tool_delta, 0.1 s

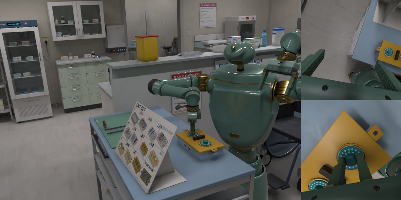R 206 598 1334, 0 100 0, 21 0 98, 25. L 481 290 1016, -39 89 -22, -50 -1 87, 110. Base. Camera 679, -1 29 96, 100 5 0

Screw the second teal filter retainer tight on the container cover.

R500502500500500558492 L500500500 B500500500
